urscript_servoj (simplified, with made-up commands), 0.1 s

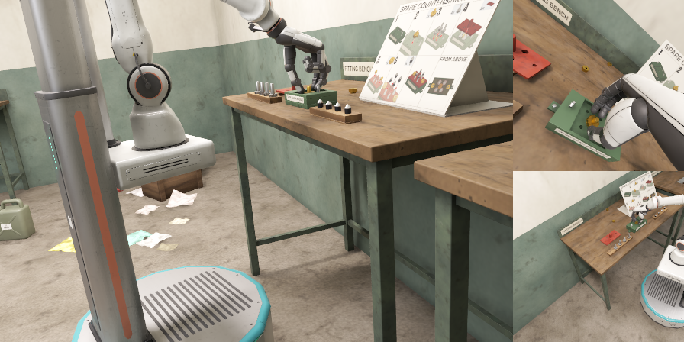R joints 25 -14 134 11 23 -28, 510 -158 918, 7 -2 -100, 96 -28 7, 29, tips 22 41 177, 34 92 178, 9 92 178, -14 57 91, -31 56 82. Torso joints 400. Base. Camera -375 -1227 1058, 50 82 -28, 83 -55 -11
servoj([0.4304, -0.2379, 2.3400, 0.1925, 0.3946, -0.4814])
rq_move(201)
set_thumb([0.022, 0.041, 0.177])
set_index([0.034, 0.092, 0.178])
set_middle([0.009, 0.092, 0.178])
set_ring([-0.014, 0.057, 0.091])
set_little([-0.031, 0.056, 0.082])
set_torso([0.400])
set_base([0.000, 0.000, 0.0000])

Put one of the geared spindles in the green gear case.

set_thumb([0.021, 0.041, 0.177])
set_index([0.034, 0.091, 0.178])
set_ring([-0.014, 0.057, 0.093])
set_little([-0.030, 0.056, 0.084])
